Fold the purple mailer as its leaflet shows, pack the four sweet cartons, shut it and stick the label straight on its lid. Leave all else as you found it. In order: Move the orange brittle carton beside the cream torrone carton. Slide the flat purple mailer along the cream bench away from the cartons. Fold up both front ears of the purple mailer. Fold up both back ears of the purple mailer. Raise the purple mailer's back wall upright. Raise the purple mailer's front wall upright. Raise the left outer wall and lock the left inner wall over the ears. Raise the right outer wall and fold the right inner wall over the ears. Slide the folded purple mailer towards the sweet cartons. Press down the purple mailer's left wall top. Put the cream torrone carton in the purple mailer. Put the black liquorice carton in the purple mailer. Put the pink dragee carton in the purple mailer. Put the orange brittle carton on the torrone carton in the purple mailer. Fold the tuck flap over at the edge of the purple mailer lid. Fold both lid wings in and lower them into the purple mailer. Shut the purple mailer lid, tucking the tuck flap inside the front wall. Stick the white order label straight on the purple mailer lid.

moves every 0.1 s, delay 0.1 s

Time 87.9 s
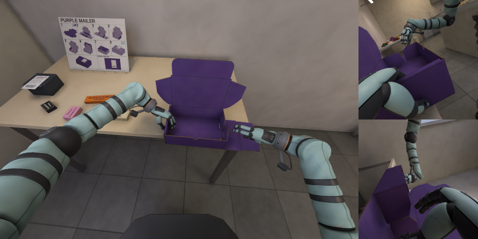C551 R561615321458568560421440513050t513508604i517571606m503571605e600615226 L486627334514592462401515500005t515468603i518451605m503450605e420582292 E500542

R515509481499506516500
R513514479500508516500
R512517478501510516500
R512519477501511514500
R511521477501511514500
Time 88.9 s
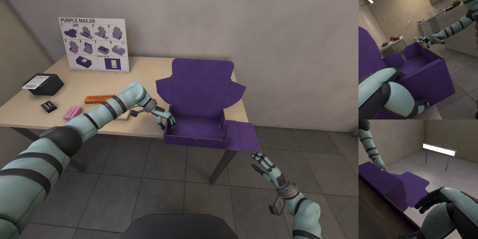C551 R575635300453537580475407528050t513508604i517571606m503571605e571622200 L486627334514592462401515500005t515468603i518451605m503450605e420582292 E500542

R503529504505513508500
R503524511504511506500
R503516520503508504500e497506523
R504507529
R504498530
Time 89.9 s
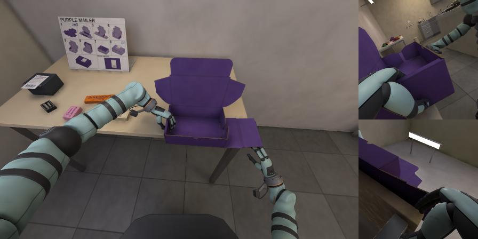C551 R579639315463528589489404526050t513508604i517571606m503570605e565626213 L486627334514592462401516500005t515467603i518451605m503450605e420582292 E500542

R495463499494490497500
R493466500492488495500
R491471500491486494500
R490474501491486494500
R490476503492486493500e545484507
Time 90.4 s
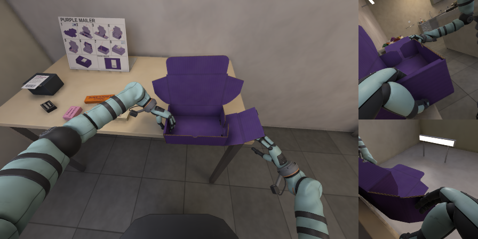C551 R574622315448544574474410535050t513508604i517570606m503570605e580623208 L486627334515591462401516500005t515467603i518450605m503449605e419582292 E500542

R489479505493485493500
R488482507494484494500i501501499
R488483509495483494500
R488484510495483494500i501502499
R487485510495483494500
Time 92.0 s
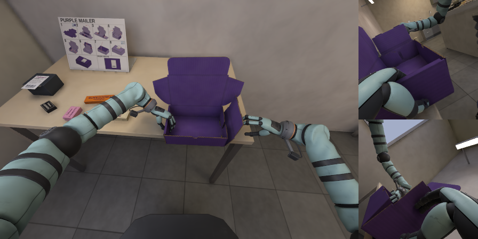C551 R561608322431567527437426523051t513508604i518571606m503571605e611605236 L486627334515591462401516500005t515467603i518450605m503450605e419582291 E500542

R482495510499485497500i499501500
R481497508499489497500
R479500504499494498500
R478504502500498499500
R478508502500500498500
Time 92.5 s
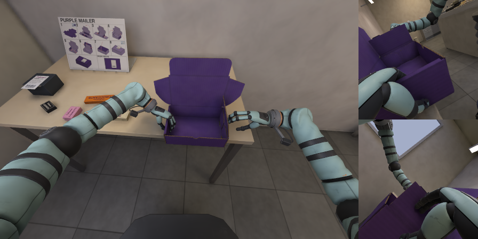C551 R552607326430570510430429509050t513508604i517571606m503571605e609601251 L486627334514592462401516500005t515467603i518450605m503450605e419582291 E500542

R480510502500501495500
R485509501499501489500i501502499
R490506500498500484500
R492506500498500482500i501500500
R494506500498500483500i500499501
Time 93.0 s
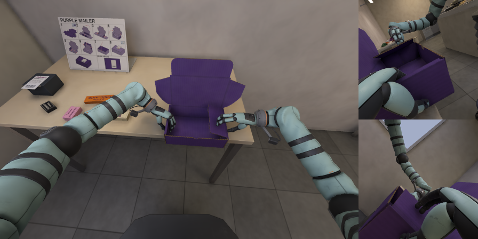C551 R543612327441580509420440510050t513508604i518571605m503570605e608601255 L486627334514592462401515500005t515467603i518450605m503450605e419582292 E500542

R496503500498500489500m500501501
R498501499i500499500
hold
hold
R499505502500499494500t500504500i500498500m500497500
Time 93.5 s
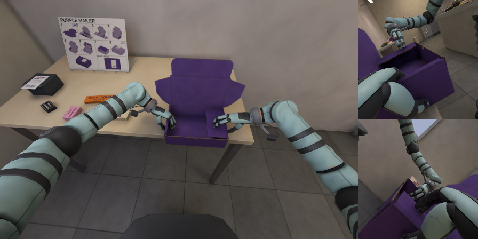C551 R543615327455589507412454511051t513508604i518571606m503571605e610597258 L486627334514592462401515500005t515467603i518450605m503450605e419582292 E500542

R499510505499498488500t500506501i500495500m500495500
R499512504498498485500m500499500 L498502498
R500512502498499485500t500501500i500501500m500501500
R502512500498500485500t500506499i500497499m500498499
R504512500498500485500
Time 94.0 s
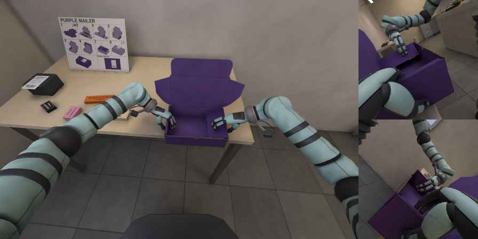C551 R543620329473596504404473510044t513512605i518568605m503570605e610593263 L486627334514592462401515500005t515467603i518450605m503450605e419582291 E500542

R505511499499500486500t500506500i500495500m500496500
R506510499499500488500t500504500i500495500m500496500
R505505499499500492500t500504500
R503502499t500505499i499494500m500496500
Rt500505499i499493500m500495500
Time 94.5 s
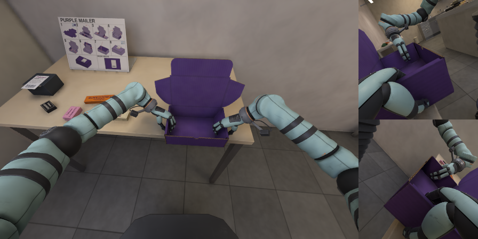C551 R547626328495600501401495510035t513519604i518566605m503567605e610588267 L486627334514592462401515500004t516467603i518450605m503450605e419582291 E500542

R500499499t500505499i499492500 L500499499500500500500
Rt500505499i500491499m500494499
Rt500504499
Rt500507498i500489498m500493499
R500499499t500506498m500493499 L498499499
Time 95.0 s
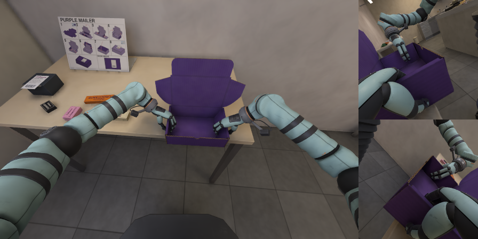C552 R547625328496600501401496510025t514526603i518563605m503564605e610588267 L486627334514592463401515501004t516467603i518450605m503449605e420582291 E500542

Rt500507498i500489498m500493499
R501499499t501508498i500489498m500493499
R501499499499501500500t501509498i500489498
R502499499t501510497i499488497 Lt502491496i499510496m501506497
Rt501511496i499487497m501493498
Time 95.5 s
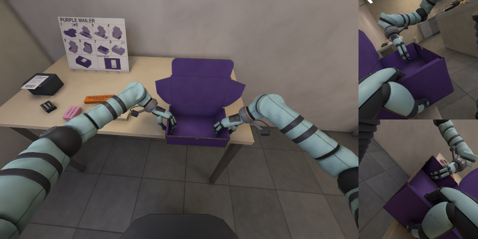C552 R547625328496600501401496511021t513528603i518561605m503562605e610588267 L486627334514592463401515501004t516467603i518450605m503449605e420582291 E500542

R502500499t501512496m501492498
R502499499i500486497
R502499499t501513495i500485496m500491497
R503499499t502514495i500484496
Rt502515494m500490497
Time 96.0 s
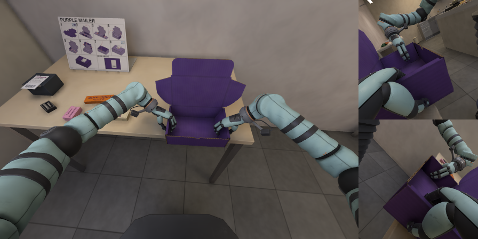C552 R547625328496600500401496511020t513529602i518561605m504562605e611588267 L486627334514592463401515501004t516466602i517449605m504449605e420582291 E500542

Ri499483495
R502498499t502516493i499482495m500489497 Lt501492497
Rt502517493i499481495
R502498499
R503498499t502518492i499480494m500488497
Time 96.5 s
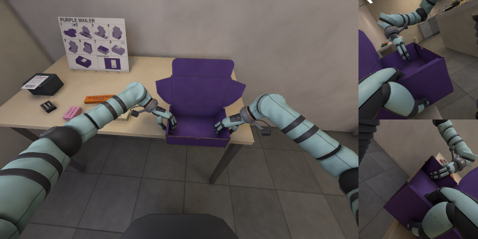C552 R548625328496600500401496511019t514530602i518561605m503562605e611588267 L487627333514592463401515501005t516466602i517449605m504449605e420582291 E500542

Rt502519491i499479493m501488496
R502497499t502519491
R502497499t502519491
Rt502521490i499479493m500488497
R501498499t502521490i499479493m500488497
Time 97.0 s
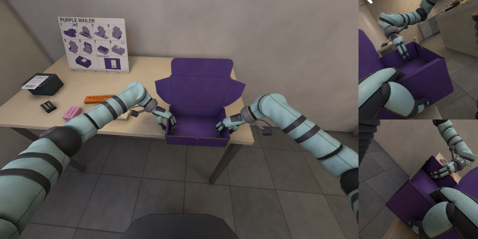C552 R548625328496600500401496511009t514535601i518555604m504556603e611587266 L486627334514592463401515501005t516467603i517449605m504449605e420582291 E500542

R501497499t502520489i498481493
Rt502522488i497480492m500489497
R501498499t503523487i498478491m500488496
R501498499t504524486i501478490
R501498499m501488495
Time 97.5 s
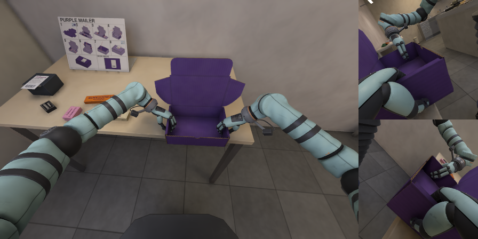C552 R549625328496600500401496511003t513537601i514552604m503553604e611587266 L486627334514592463401515501005t516467603i517450605m504449605e419582291 E500542

R502498499
hold
hold
R502499499m500487494
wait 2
R501500500493500502500t503521488i500479491
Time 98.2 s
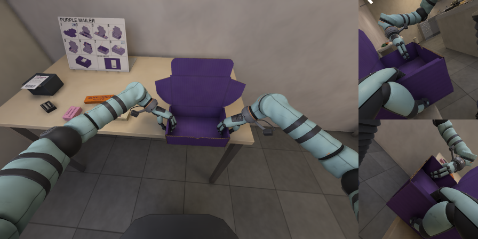C552 R549625328496600500401496511003t514537601i517552604m504553604e612587266 L486627333514592463401515501005t516466603i517449605m504449605e420582291 E500542

R501502502486501505500t502516492i500483493m499489495
R500502503483501506500t501512494i501485494m499491496
R499503503483501506500t501510496i502487496m500492497
R499504502483502506500t501509496i500489496m501493497
R499506502484501505500t500508497i499491497m501494498
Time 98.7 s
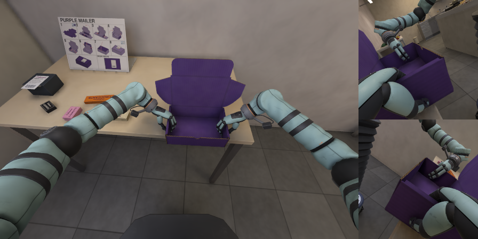C551 R549626329487597477401490514004t514535602i518551604m503553604e607586272 L486627334514592463401515501005t516466603i517449605m504449605e420582291 E500542

R499509501490501504500t500507497i499492497
R499512500495501502500t499506498m500495499
R499516499t500509497i500492497m500497500
R500519499t500509497
R500519499t500509497
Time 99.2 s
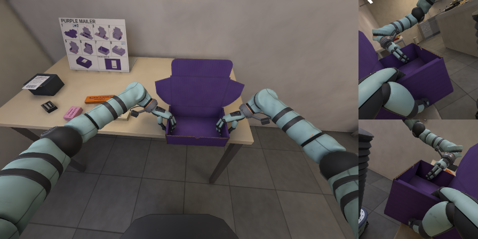C551 R548628331481591464402486516005t514534602i517550604m504552604e603587277 L486627334514592463401515501005t516466603i517449605m504449605e420582293 E500542

R500517498
R500512498
R500506498
R500505498
hold
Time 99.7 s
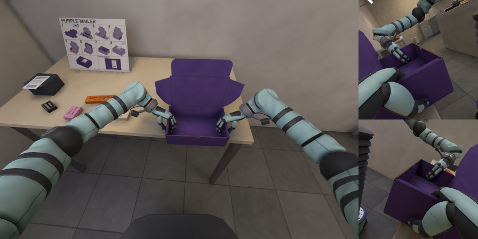C551 R548627331482592465402487516005t515534602i518551604m504552604e603587277 L486627335514592463401515501005t516467603i517449605m504449605e420582293 E500542

hold
R500504501496500502500 L498501500497496499500t500492497
R498502504497499504500 L496502501496493499500
R490502510501500502500 L488502508500495499500
R480501515505501501500 L479502516505499499500
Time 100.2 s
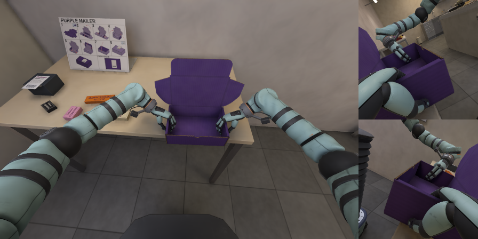C551 R548627331480591464402484515005t514534602i518551604m504552604e602587278 L486627334517591461401516496005t515467603i517450605m504449605e419583292 E500542

R476501518507501500500 L474502519507500499500
R475501518508501500500 L474502519508500499500
R475500517509501500500m500495498 L474501518509500499500
R475500517509501500500 L474501518509500499500
R475500517509501500500 L475502518509500500500
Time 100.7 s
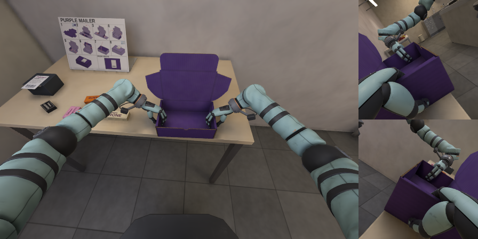C551 R536627340480595477402483514005t515534602i518551604m504553605e594588282 L474627344519595474402519498004t516467603i517450605m504449605e417581291 E500542

R475500517510501500500 L475502519510500500500
R475500518510501500500 L475502519510501500500
R475501518510501500500 L475502518509501500500
R475501518510501500500 L475502519509500500500
R477501516509501499500 L476502517509500500500
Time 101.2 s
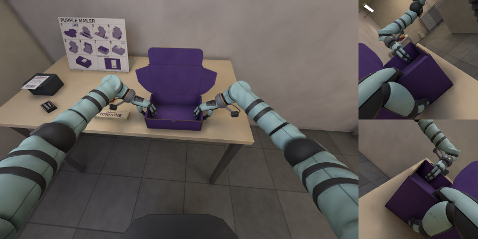C551 R523627351481598494403481512005t515534602i518551604m504552605e584588287 L461627355519598490402520502004t516466602i517450605m504449605e417578293 E500542

R485501510506500500500 L485502510506500500500
L494502503
hold
hold
Rt500506498i499493498m500496499 Lt500495498i500507497m500505497
